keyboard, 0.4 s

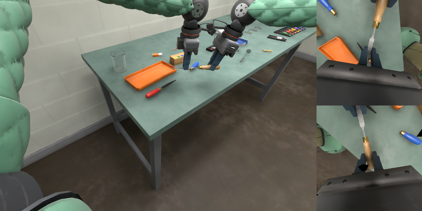R 228 317 561, -30 95 -2, -4 0 100, 20. L 116 313 557, 0 100 0, 3 0 -100, 11. Camera 1271, 0 70 71, 100 0 0

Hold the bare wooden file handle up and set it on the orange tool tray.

R> x20 L> r1 z15
